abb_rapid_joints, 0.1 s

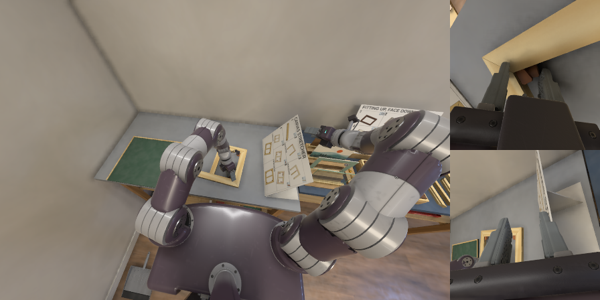R joints 35 15 31 95 -99 -46 -89, 525 -316 347, 69 39 -62, 4 -87 -50, 40. L joints -13 60 34 67 -147 -39 -64, 394 30 24, -32 -27 -91, 68 60 -42, 42. Torso joints 875. Base. Camera 13 10 879, 55 9 -83, 15 -99 0
T_ROB_R: MoveAbsJ [34.5,15.3,30.8,95.4,-99.0,-45.7,-89.5], vmax, fine, tool0;
T_ROB_R: g_MoveTo 39.8;
T_ROB_L: MoveAbsJ [-13.5,59.9,34.1,66.8,-147.2,-39.1,-64.3], vmax, fine, tool0;
T_ROB_L: g_MoveTo 42.5;
Set_torso [875.1];
Set_base [0.0,0.0,0.0];

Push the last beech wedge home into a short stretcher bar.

T_ROB_L: MoveAbsJ [-12.8,60.5,33.5,66.2,-147.7,-40.0,-64.5], vmax, fine, tool0;
T_ROB_L: g_MoveTo 42.2;
Set_base [0.0,-0.1,0.0];
